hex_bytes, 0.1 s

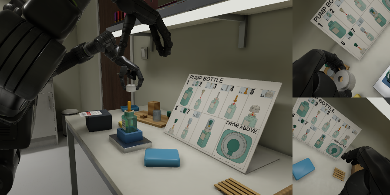R -9 -12 567, 0 100 0, 92 0 40, 96, tips 15 -12 123, 21 106 124, 4 106 125, -13 107 122, -28 104 102. L -68 131 934, 0 100 1, -98 0 -17, 39, tips 14 -19 124, 24 -74 125, 6 -74 125, -10 -42 56, -22 -42 51. Base. Camera 347, 0 19 98, 100 1 0

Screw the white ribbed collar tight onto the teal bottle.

80080080080080080000080080080080080080080080080080080080080080080094082F80B8007F7893BE8800800800800800800800800800800800800800800800800800800
